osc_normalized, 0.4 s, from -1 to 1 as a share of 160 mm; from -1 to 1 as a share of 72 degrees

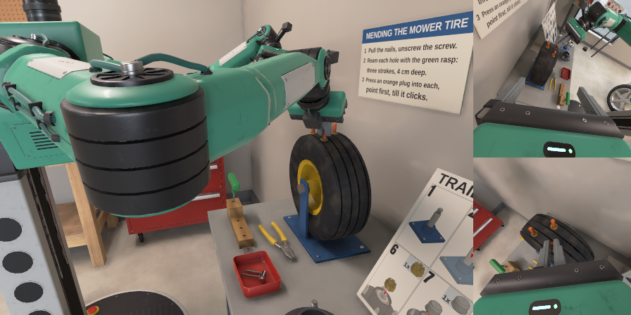R 641 -272 312, 54 47 -70, 65 -76 -1, 7. L 678 26 423, -12 -80 -58, -97 -2 23, 110. Base. Camera 254 -846 483, 27 91 -32, 95 -30 -6

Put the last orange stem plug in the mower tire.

[-0.001, -0.002, 0.000, 0.002, 0.000, 0.000, 0.36, 0.000, 0.000, 0.000, 0.000, 0.000, 0.000, -1.00, 0.000, 0.000, 0.000]
